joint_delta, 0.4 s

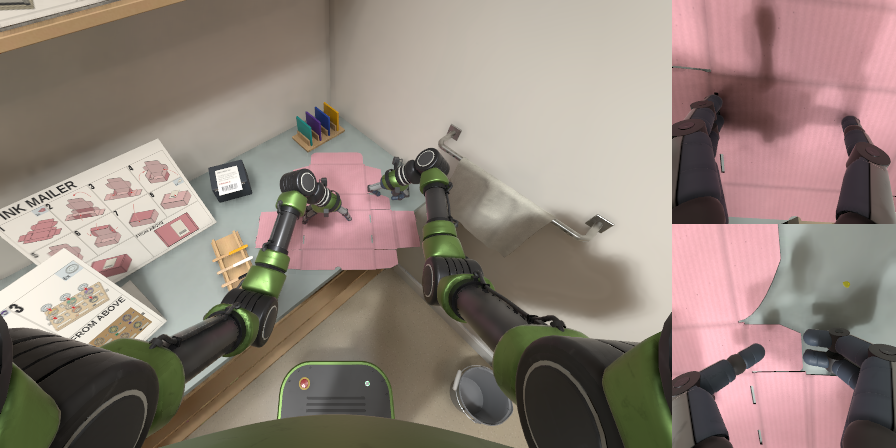R joints 5 31 63 47 -85 79, 702 -174 25, 26 11 -96, 1 -99 -11, 37, tips 0 -28 130, 12 27 131, -12 26 130. L joints -14 20 80 36 -82 102, 614 29 16, 17 1 -99, 1 -100 -1, 126, tips 0 75 145, 12 -74 147, -12 -76 146. Torso joints 629. Base. Head 0 58. Camera 99 -1 800, 53 0 -85, 0 -100 0

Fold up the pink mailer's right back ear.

R499506462502521478500t500500499i500500500m500500500 L503499486507510486492t500500500m500508503 B500500500
